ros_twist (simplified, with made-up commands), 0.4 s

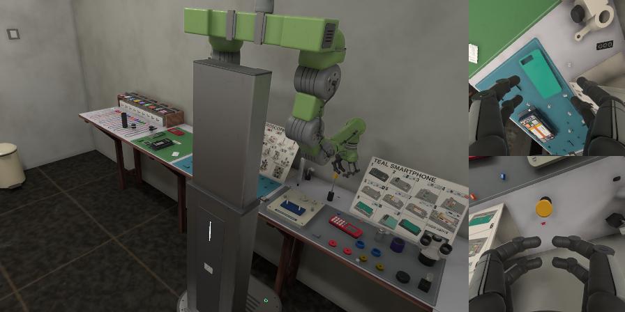R 507 -242 127, 6 -2 -100, 27 96 0, 14, tips 19 -15 130, 18 15 131, -18 15 131, -18 -15 131. L 364 489 143, 0 0 -100, 81 -58 0, 91, tips 19 56 148, 18 -51 148, -18 -50 147, -18 51 147. Base. Camera -814 -589 807, 70 55 -45, 64 -76 7

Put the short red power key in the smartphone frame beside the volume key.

right_twist: {linear: {x: 0.013, y: -0.033, z: -0.090}, angular: {x: -0.02, y: -0.04, z: -1.45}}
right_gripper: {position: 0.014}
right_thumb: {thumb_x: 0.000, thumb_y: 0.000, thumb_z: 0.000}
right_index: {index_x: 0.000, index_y: 0.000, index_z: 0.000}
right_middle: {middle_x: 0.000, middle_y: 0.000, middle_z: 0.000}
right_ring: {ring_x: 0.000, ring_y: 0.000, ring_z: 0.000}
left_twist: {linear: {x: 0.000, y: 0.000, z: 0.000}, angular: {x: 0.00, y: 0.00, z: 0.00}}
left_gripper: {position: 0.095}
left_thumb: {thumb_x: 0.000, thumb_y: 0.003, thumb_z: -0.002}
left_index: {index_x: 0.000, index_y: -0.006, index_z: -0.001}
left_middle: {middle_x: 0.000, middle_y: -0.009, middle_z: -0.001}
left_ring: {ring_x: 0.000, ring_y: 0.009, ring_z: -0.001}
cmd_vel: {linear: {x: 0.000, y: 0.000}, angular: {z: 0.000}}
